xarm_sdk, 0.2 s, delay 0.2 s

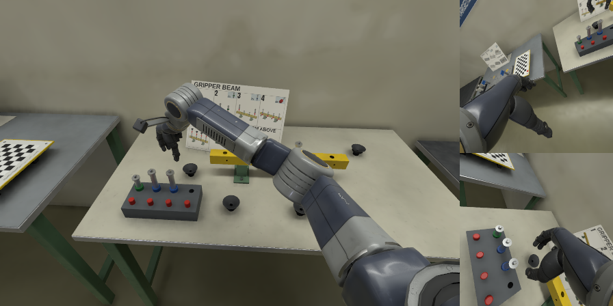R 682 -3 194, -1 0 -100, 93 36 -1, 52, tips 15 13 124, 23 80 125, 7 80 126, -10 40 66, -21 39 59. L 327 454 351, 0 0 -100, -100 0 0, 96, tips 15 12 123, 21 -106 124, 4 -106 125, -13 -107 122, -28 -104 102. Base. Head -17 39. Camera 116 -23 626, 74 -23 -63, -29 -96 0
right.set_servo_cartesian([681.7, -3.0, 193.7, -179.6, -0.2, 111.4])
right.set_gripper_position(459)
right.move_thumb(14.6, 13.1, 124.4)
right.move_index(23.4, 79.8, 125.1)
right.move_middle(6.6, 80.2, 125.7)
right.move_ring(-9.6, 40.4, 65.7)
right.move_little(-21.1, 39.1, 59.3)
left.set_servo_cartesian([326.9, 454.5, 350.5, 179.8, -0.1, -90.0])
left.set_gripper_position(850)
left.move_thumb(15.0, 12.1, 123.1)
left.move_index(21.1, -105.7, 124.2)
left.move_middle(4.0, -106.2, 125.3)
left.move_ring(-12.5, -106.9, 121.5)
left.move_little(-28.1, -104.4, 102.2)
base.move(0.0, 0.0, 0.0)
head.move(-16.9, 39.1)

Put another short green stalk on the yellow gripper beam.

right.set_servo_cartesian([690.9, 88.1, 185.5, -179.6, -0.1, 113.9])
right.set_gripper_position(457)
right.move_thumb(14.7, 12.7, 124.2)
right.move_ring(-9.7, 40.5, 65.8)
right.move_little(-21.2, 39.4, 58.8)
left.set_servo_cartesian([326.9, 454.4, 350.4, 179.9, -0.1, -90.0])
base.move(-0.1, -0.2, 0.0)
head.move(-16.8, 39.1)
